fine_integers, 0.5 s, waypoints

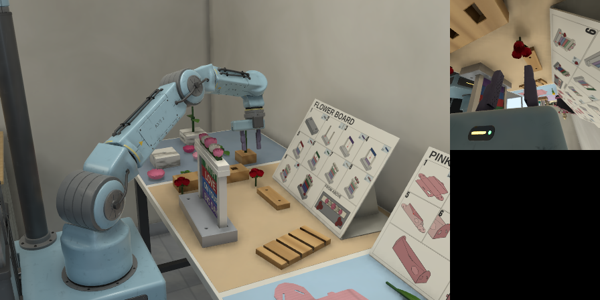R 632 321 131, -6 -30 -95, 98 -20 0, 38. Base. Camera -44 -934 663, 38 85 -36, 91 -41 -1
63220,32062,13067,22621,18535,-3484,3756,0,0,0

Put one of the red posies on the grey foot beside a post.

63795,32353,10299,22434,18636,-3527,3757,7,-13,0
